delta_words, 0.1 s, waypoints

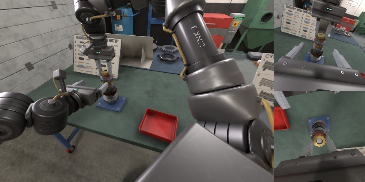R -158 288 477, 0 100 0, -98 0 18, 40. L -182 284 365, 16 26 95, 99 0 -17, 97. Head -40 41. Camera 520, 0 66 75, 100 0 0

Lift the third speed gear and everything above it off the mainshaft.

R left 1 ccw 6 close 13 L right 0 E502500
